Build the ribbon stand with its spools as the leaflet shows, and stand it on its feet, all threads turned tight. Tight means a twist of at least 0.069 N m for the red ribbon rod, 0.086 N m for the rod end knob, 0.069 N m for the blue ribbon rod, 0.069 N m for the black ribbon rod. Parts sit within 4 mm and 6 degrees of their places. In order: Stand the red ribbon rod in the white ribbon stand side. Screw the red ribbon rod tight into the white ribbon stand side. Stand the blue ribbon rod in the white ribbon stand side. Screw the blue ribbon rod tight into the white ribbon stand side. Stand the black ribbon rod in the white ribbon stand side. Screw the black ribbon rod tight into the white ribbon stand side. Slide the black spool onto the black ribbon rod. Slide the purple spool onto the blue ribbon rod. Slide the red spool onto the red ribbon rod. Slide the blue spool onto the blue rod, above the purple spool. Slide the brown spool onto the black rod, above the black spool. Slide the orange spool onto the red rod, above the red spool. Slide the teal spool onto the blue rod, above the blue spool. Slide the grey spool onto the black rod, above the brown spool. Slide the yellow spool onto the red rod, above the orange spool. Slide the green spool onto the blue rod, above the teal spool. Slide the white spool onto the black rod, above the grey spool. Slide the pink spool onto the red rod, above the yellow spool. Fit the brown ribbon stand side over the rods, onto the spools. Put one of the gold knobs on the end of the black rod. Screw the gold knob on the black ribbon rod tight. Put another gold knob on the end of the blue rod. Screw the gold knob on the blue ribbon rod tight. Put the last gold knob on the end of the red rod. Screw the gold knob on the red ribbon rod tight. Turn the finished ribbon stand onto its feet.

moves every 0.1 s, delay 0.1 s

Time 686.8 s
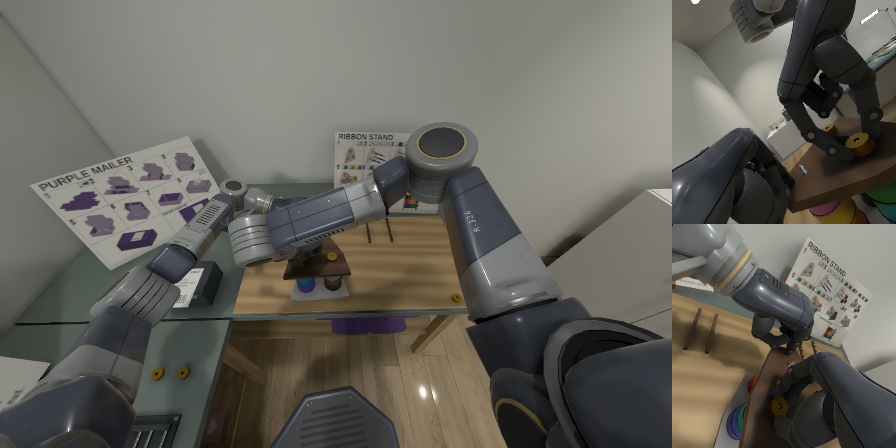C547 R480620328501600500546499589013t508533623i526562626m506560624r490542556l478542551e540547320 L487622352558581493420559510000t521456580i517453624m506456575r490460566l477462559e416595290

R500500501500501500500t502502500i499498500m500499500r500501500 L500512500500500502500
Rt500499500i500501500m500501500r500499500
Rt500498500i500502500m500503500r500499500
Rt501497500i500503499m500504500
R500498500t502495500i500507499m500506500r500500501l500500501
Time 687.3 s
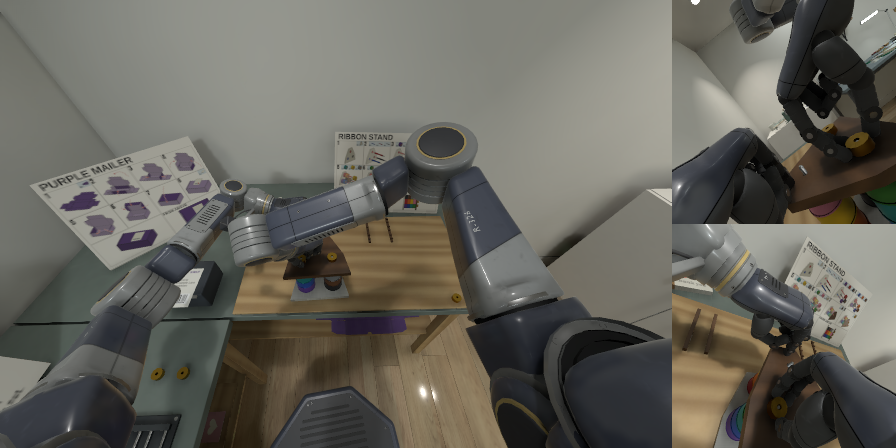C547 R480620329501600500546499589016t506531623i526563626m506561624r490541556l478542551e540547320 L487622352558581492420559510000t521456580i517453624m506456575r490460566l477462559e416595290

R501487500t506489501i499509500m500509501r500500503l500498504e501491498
R501473500t506492501i499507500r500499503l500499503e505483497
R501457500t505495501r500499507l501498505e507477495
R501446500t503499500i499501500r500499505l500500503e509472493 L500510500
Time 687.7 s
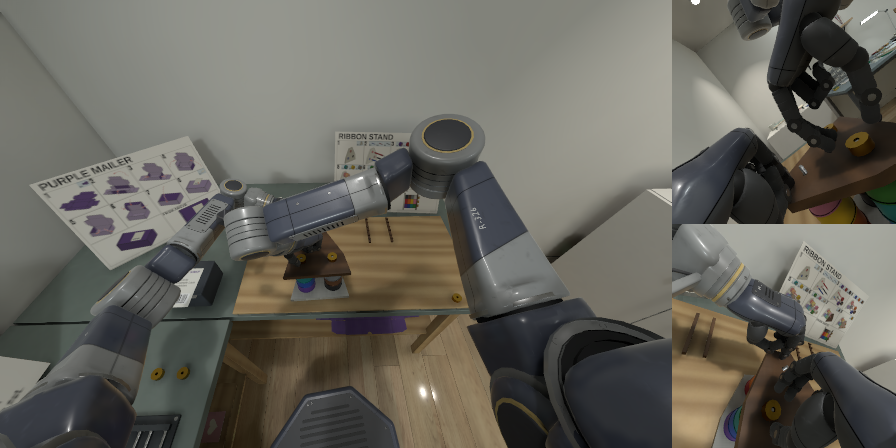C547 R480614329500600501547499588034t511522624i525572626m506570625r490541559l478540554e541543319 L487622352559581492420559510000t521456580i517453624m506456575r490460566l477462559e416595290

R502441500500499500500i499500500m500501500r500500504l500500503e510470491 L500499500
R504442499500497500500r500500502l500500502e512484496 L500487499500498501500
R511450498500492500500t501500500r500500502e519496500 L500480493500490500500
R518459497500488499500e526503503 L500479485500483500500i499497501
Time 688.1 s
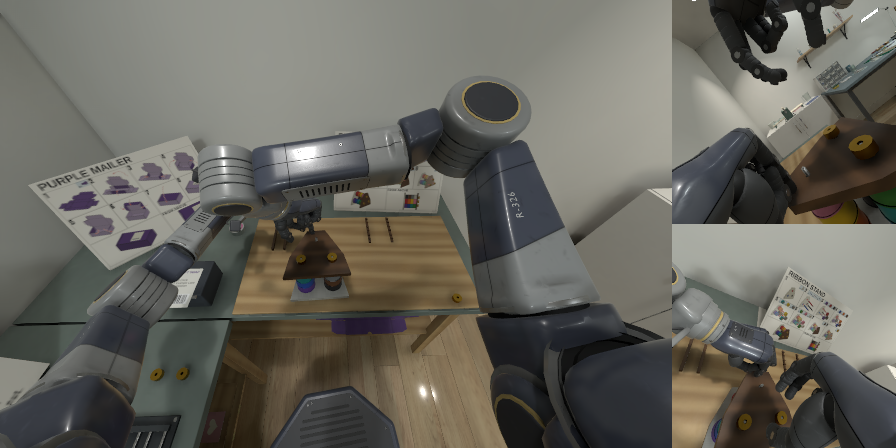C548 R481589328500600501545499589036t514521624i524573625m506572625r490540564l478540557e545532315 L487620352558581493419558509000t521456580i519462620m506456575r490460566l477462559e415594289

R525468495500484499500l500500501e534505502 L501483480500478500500i498493504
R535486495500477500500r500500501e554506498 L502491477501474500500i498491504
R543502496500472500500e570512493 L504498476501471500500i499492503
R542512496500474500500l501499501e567521490 L505499478500473500500
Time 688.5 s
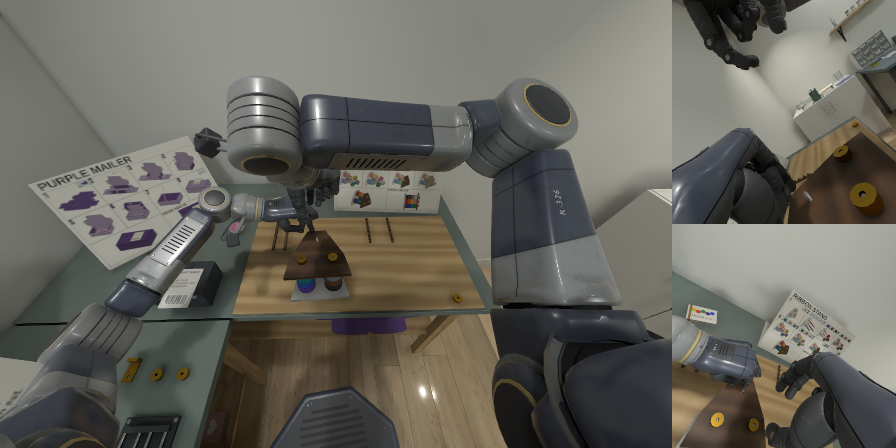C548 R492576327501600501520499598036t515521624i524573625m506572625r490540566l478540559e563533315 L487613345556582512420557482000t521456580i518456623m506456575r490460566l477462559e402602272

R536517496499478500500e558526487 L505499481500477500500i500499500
R531519496499480500500e553528483 L503501483500479500500i500502500
R527519496500481500500 L503501483500481500500
R525518496500483500500 L504500483500483500500
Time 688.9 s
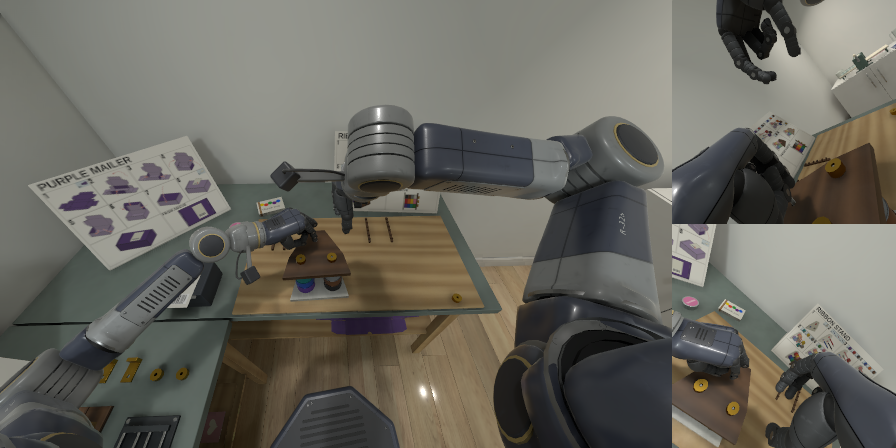C548 R508582325500600500484500599036t515521624i524573625m506572625r490540566l479539560e589543309 L488614338548582531432557454000t521456580i518453624m506456575r490460566l477462559e393604257

R524518497500484500500 L504500485500483500500i500498501
R524517497500485500500 L502500487500483500500
R527519496500483500500 L501502487500481501500
R533524496500478500500e538540449 L502505484500478502500
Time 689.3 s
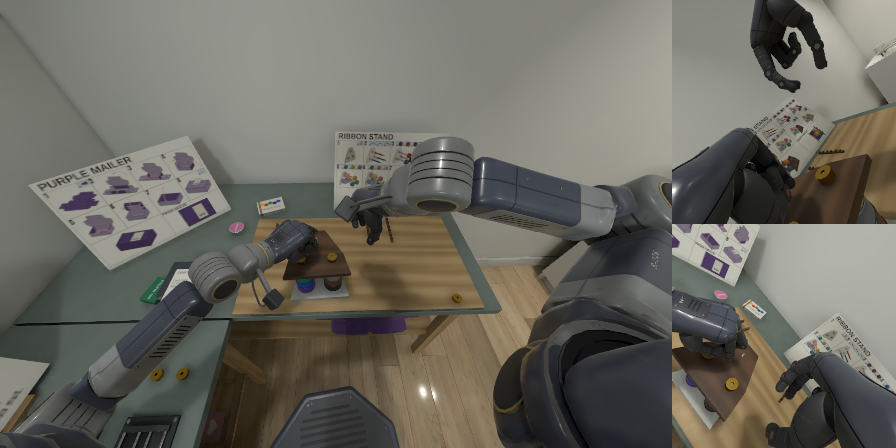C548 R519590324500600501460500592036t515521624i524573625m506572625r490540566l479539560e606557298 L489614332539582543446558438000t521456580i518453624m506456575r490460566l477462559e401617246

R538528495500475500500e535536438 L502506482500476502500
R541529495500473500500e528536435 L502509487500482501500
R542530495500472500500 L500515493500491501500
R542532496500471499500e507532450 L499517497500496501500
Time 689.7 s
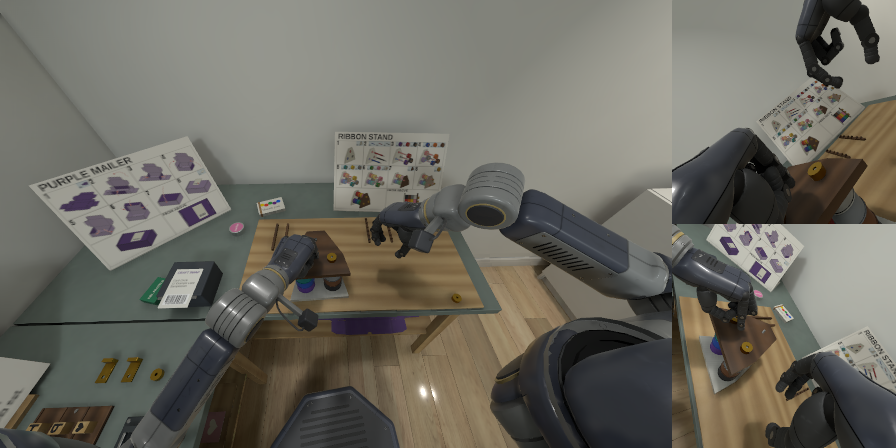C548 R532601323500600500434500575036t515521624i524573625m506572625r490540566l479539560e621574272 L489616326525582552466557425000t521456580i518453624m506456575r490460566l477462559e423632231

R543533496500469499500e502522460 L498509499e499499494
R546534495500468499500e499518471
R549535494501467499500e497515483
R549536494501466500500e497510494
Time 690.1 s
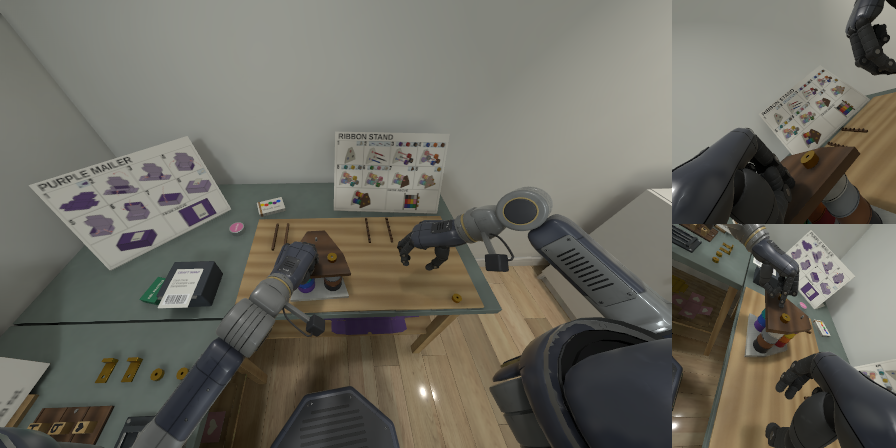C548 R552615321500600500408500539036t515521624i524573625m506572625r490540566l479539560e622586254 L489620326521582553470557424000t521456580i518453624m506456575r490460566l477462559e423631229

R549536495500466499500e498504504
R548535495500467499500e499500511
R546534495500468499500e499498515
R540529496500472498500e499496516
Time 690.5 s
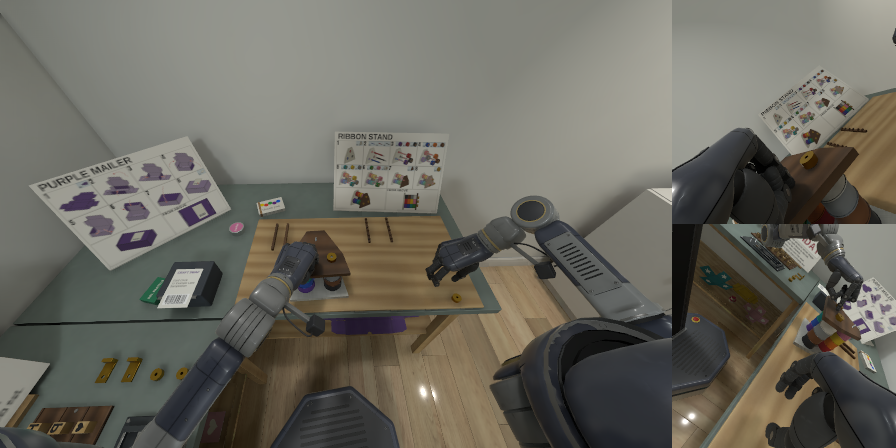C548 R573631319499600500400499490036t515521624i524573625m506572625r490540566l479539560e621589253 L489620326521582553470557424000t521456580i518453624m506456575r490460566l477462559e422631229

R530520497500479498500e499496514
R518511498500487499500e500497510
R507504499500494499500
hold
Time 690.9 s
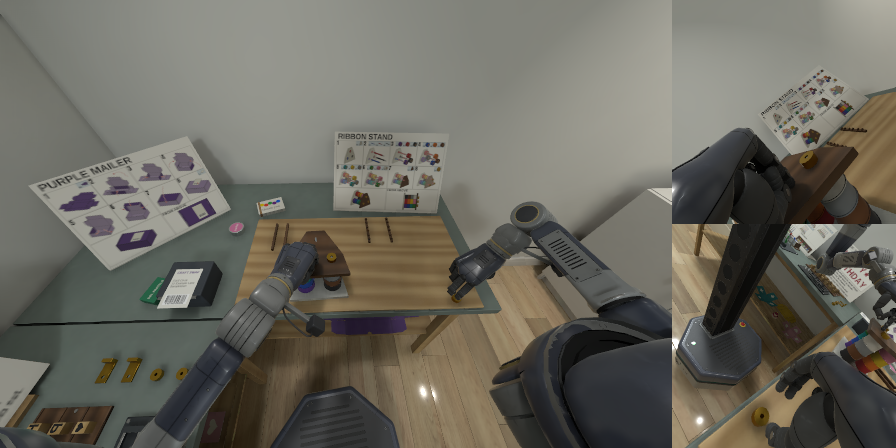C548 R589643317499600500410499456036t515521624i524573625m506572625r490540566l479539560e620588258 L489621326521582553470557424000t521456580i518453624m506456575r490460566l477462559e422631229

hold
hold
hold
R499499499
R498499498
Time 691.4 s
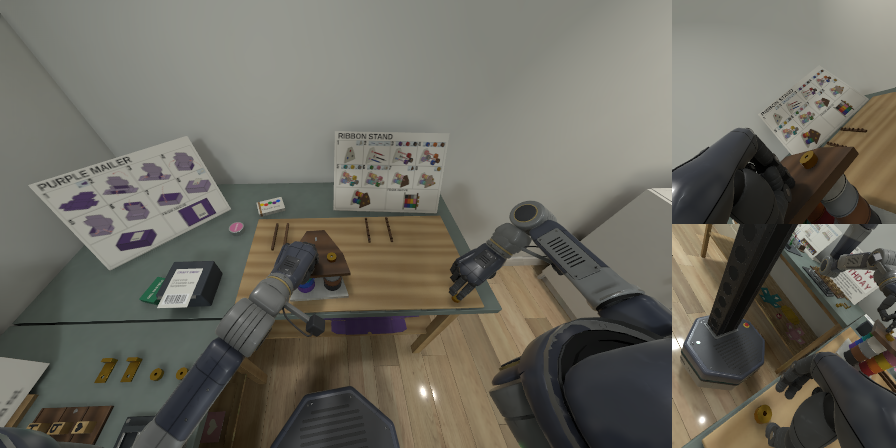C548 R590643317500600500412499453036t515521624i524573625m506572625r490540566l479539560e621587259 L489620326521582553470557424000t521456580i518453624m506456575r490460566l477462559e422631229

L499500499
hold
hold
R499511500
R498523500
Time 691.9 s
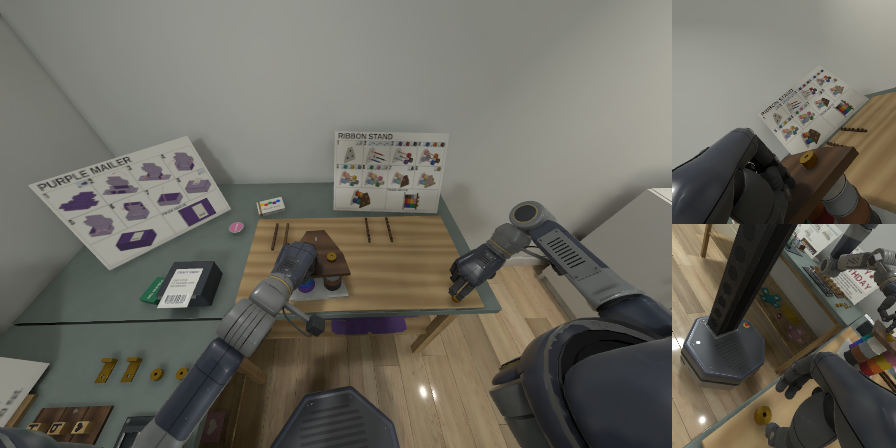C548 R590643317500600500412500453036t515521624i524573625m506572625r490540566l479539560e621587259 L489620326521582553470557424000t521456580i518453624m506456575r490460566l477462559e422631229

R498525499
R499521499501500499500
R499512499
R499503499
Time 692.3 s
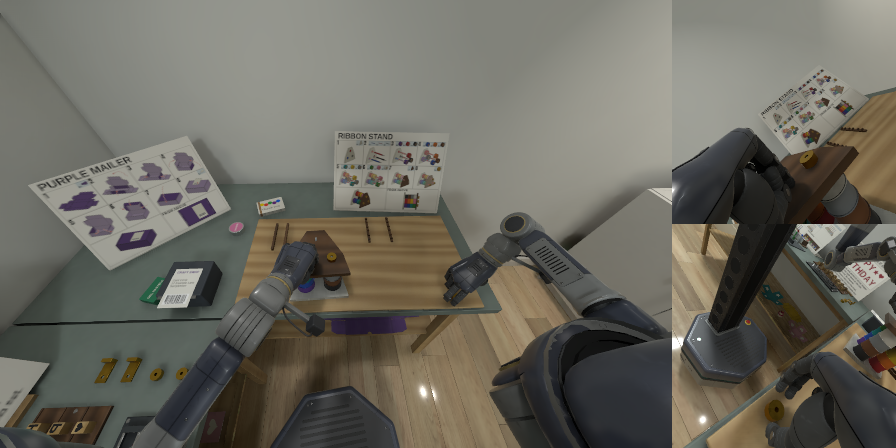C548 R589653317500600500412500453036t515521624i524573625m506572625r490540566l479539560e618592259 L489620326520582553470557424000t521456580i518453624m506456575r490460566l477462559e422631229

hold
hold
Rt500504500i500495500m500495500
hold
Rt500504500i500495500m500495500
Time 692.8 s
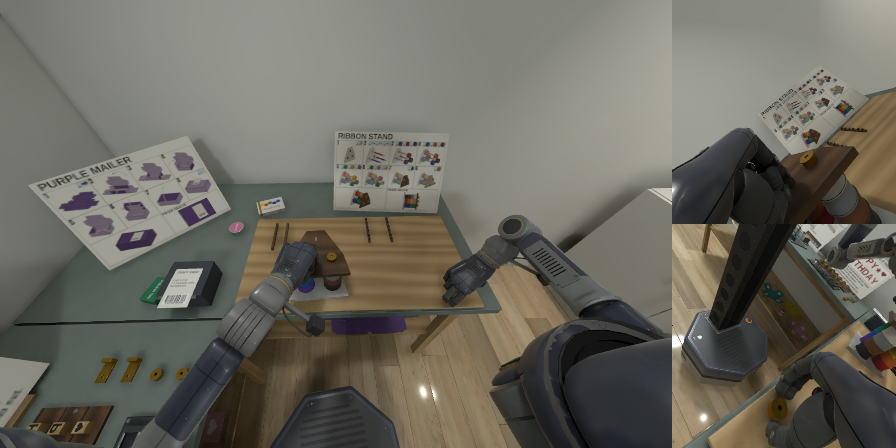C548 R589654317500600500412500453032t515523624i524570625m506570625r490540566l479539560e618593259 L489620326521582553470557424000t521456580i518453624m506456575r490460566l477462559e422631229

Rt500504500i500495500m500495500
Ri500495500m500495500
Rt500503500i500495500m500495500
Rt500504500i500495500m500495500
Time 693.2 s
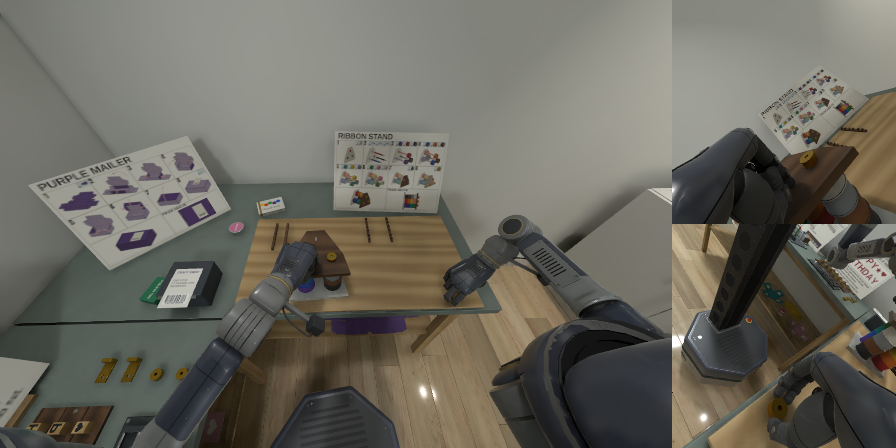C548 R589654317500600500412500453022t515527624i524564626m506564626r490540566l479539560e618593259 L489620326521582553470557424000t521456580i518453624m506456575r490460566l477462559e422631229

Rt500501500i500495500m500495500
Ri500499500m500499500
R499498499t500506499i499498499m500498498r500500499l500500499
R495488501t501511497i499497498m500496497r500500497l500500497e502493503
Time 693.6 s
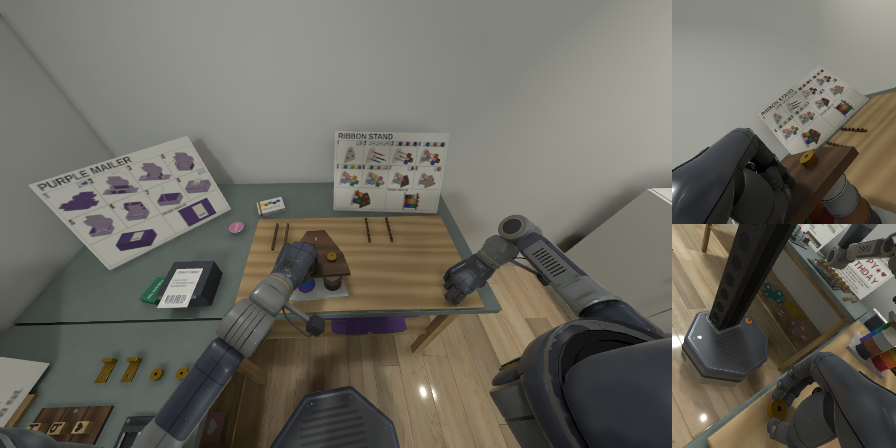C548 R589654317500600500412500453020t515526625i524561626m506561626r490540566l479539560e618593259 L489620326521582553470557424000t521456580i518453624m506456575r490460566l477462559e423631229

R486477503500498500500t501513497i499495498m500495497l501500497e503489506
R468473507500496500500t501511497r500500497e500492516
R451474512500494500500t501511497i499494498m500494498r500500497l501501497e495496527
R443475515500493500500e491495535
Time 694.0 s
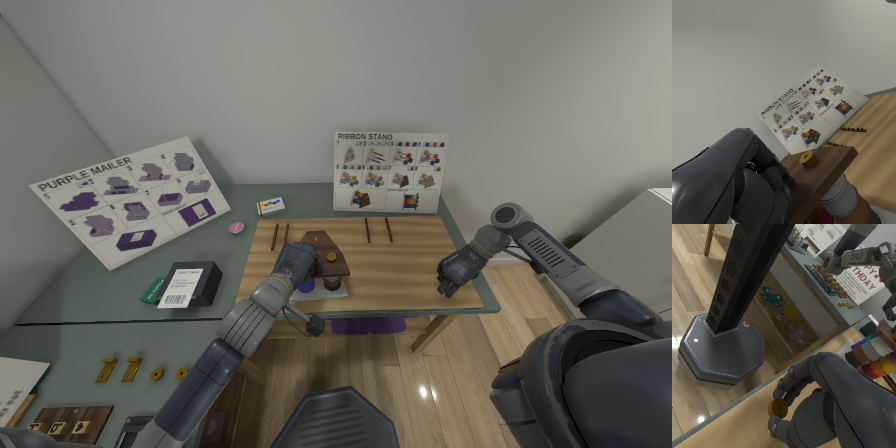C548 R579645320500600500414500449018t515529624i524561625m506561625r490540563l479539557e619590262 L489621326520582553470557424000t521456580i518453624m506456575r490460566l477462559e422631229

R442476515500493500500r500500497e487494540
R442476514500494500500r500500497l500500498e484493541
R442475514500494501500t500509498i499495499l500500498e479493543
R443475514501493501500t500507498i500496499m500495498r500501497l500500498e475489545
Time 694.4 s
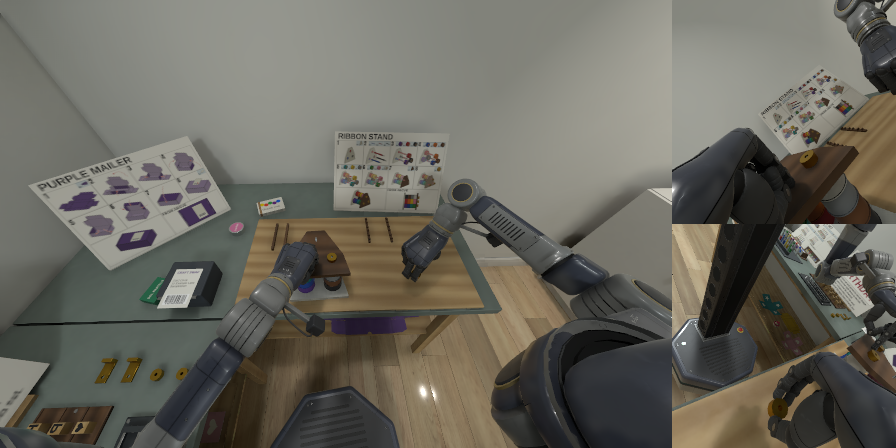C548 R554634327501600500420501441017t515529624i523561625m506561625r491540559l479540554e614587279 L489621326520582553470557424000t521456580i518453624m506456575r490460566l477462559e422631229

R442476514501493500500t500509498l500501498e470487545
R442475515500493500500i499495499e464486544
R443475515500493501500t501511498m499494498r499501499e459485542
R443476514500493501500t501512497l500501499e456484538
